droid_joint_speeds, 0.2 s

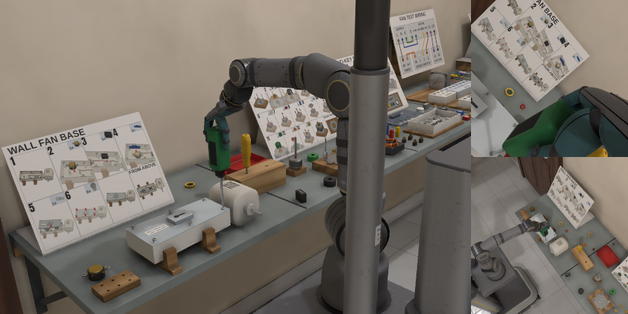R joints -54 -4 -59 100 0 47 -6, 495 -28 263, -3 0 -100, 100 0 -3, 36, tips 13 14 105, 17 63 105, 3 63 106. Torso joints 458. Base. Camera -455 760 703, 70 -62 -36, -68 -73 -5

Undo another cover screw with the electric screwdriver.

[0.00, -0.01, 0.01, 0.01, -0.01, -0.01, 0.01, 0.74, 0.000, 0.000, 0.000, 0.000, 0.000, 0.000, 0.000, 0.000, 0.000, 0.000, 0.000, 0.000, 0.00]
